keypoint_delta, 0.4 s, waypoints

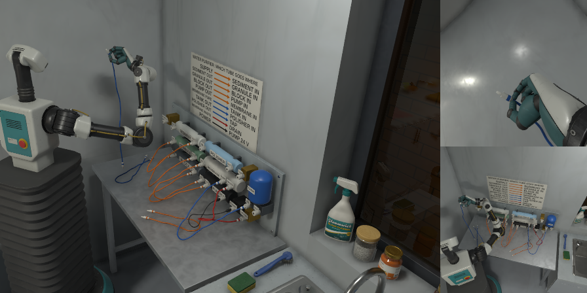R -530 472 1941, -100 4 -6, -7 -63 77, 0, tips 18 36 106, 19 53 108, 7 45 63, -10 43 56, -22 42 51. Base. Camera 1970, 2 44 90, 100 -5 0

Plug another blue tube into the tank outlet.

R498500499501500500501500500t500507497i501494496m500499502r500500500l501499500 B500500501
